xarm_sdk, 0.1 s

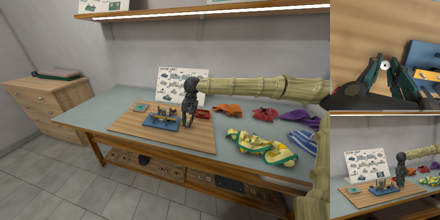R 639 -209 44, -1 0 -100, 50 87 0, 23. Base. Head -7 32. Camera 139 -12 465, 84 -10 -54, -12 -99 0
arm.set_servo_cartesian([639.1, -209.4, 44.2, -179.9, -0.5, 150.3])
arm.set_gripper_position(172)
base.move(0.0, 0.0, 0.0)
head.move(-7.0, 32.4)

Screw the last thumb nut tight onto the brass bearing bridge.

arm.set_servo_cartesian([638.6, -209.8, 55.4, -179.8, -0.5, 150.3])
arm.set_gripper_position(129)
